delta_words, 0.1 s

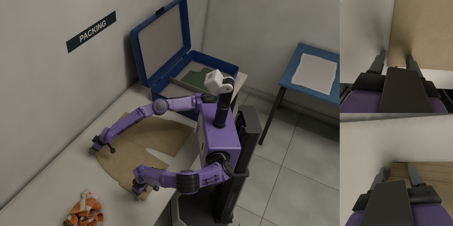R -388 1515 1196, -52 83 19, 34 0 94, 60. L -81 1521 894, -4 100 3, 57 0 82, 60. Base. Camera 1535, 4 70 71, 100 -5 0

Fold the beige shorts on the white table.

R down 5 tipaway 0 close 7 L down 4 close 7 B500500500
